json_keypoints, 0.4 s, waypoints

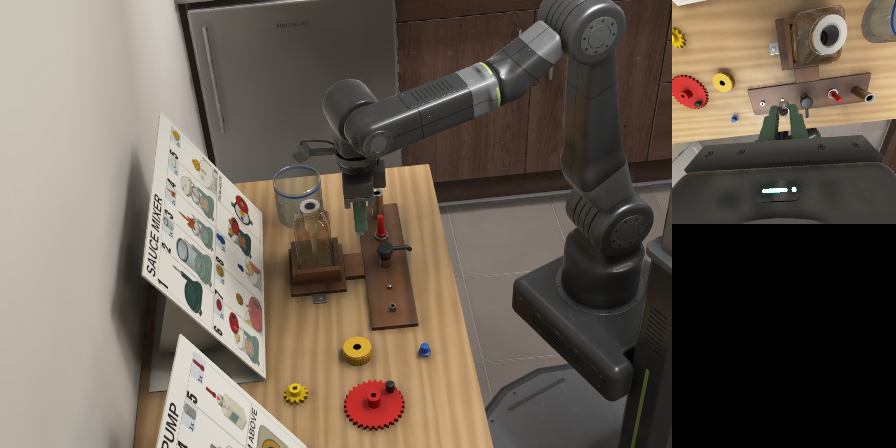R 188 441 167, 0 0 -100, 87 -49 0, 15. Base. Camera -933 1049 1278, 67 -34 -66, -50 -86 -7
{"arm": {"points": [188.0, 440.9, 287.1, 172.8, 449.5, 167.1, 203.5, 432.3, 167.1]}, "base": [0.0, 0.0, 0.000]}

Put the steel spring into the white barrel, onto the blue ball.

{"arm": {"points": [260.8, 478.9, 322.5, 247.0, 486.8, 202.5, 275.3, 471.1, 202.5]}, "base": [-0.1, -0.2, 0.000]}
